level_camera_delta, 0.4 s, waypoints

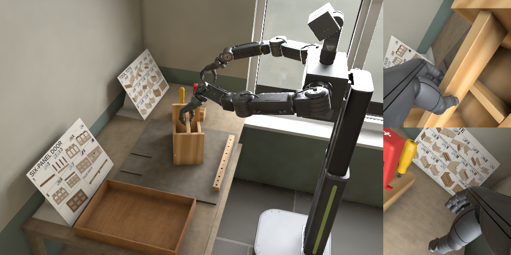R 118 1127 2062, -6 100 -5, -96 -5 27, 62, tips 12 2 104, 18 77 105, 4 77 105, -10 77 102, -23 78 91. L -6 1139 1624, 3 95 -31, 100 -6 -7, 11, tips 14 -27 104, 18 -51 105, 4 -50 105, -10 -49 102, -23 -46 91. Base. Camera 2134, 1 58 81, 100 -2 0

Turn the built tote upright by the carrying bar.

R500500500499500499501t500500500i500500500m500500500r500500500l499500500 L501500503499500500489t502459474i498524488m500512493r500503498l500501499 B500500500
